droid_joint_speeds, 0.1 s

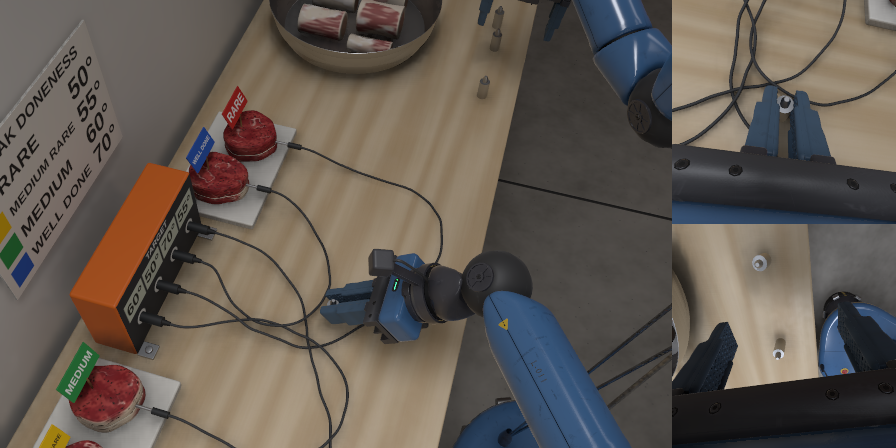R joints 46 8 107 1 -109 -144, 371 -512 102, 9 -7 -99, -99 -15 -8, 94. L joints -49 -12 100 -48 -62 -111, 440 30 32, 79 10 -60, 12 -99 0, 15. Torso joints 791. Base. Camera 259 463 848, 23 -54 -81, -92 -40 1

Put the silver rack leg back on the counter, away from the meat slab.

[0.00, -0.01, 0.01, 0.00, 0.00, 0.00, 0.00, 0.00, -0.01, 0.01, 0.00, 0.00, 0.00, 0.63, 0.000, 0.000, 0.000, 0.00]
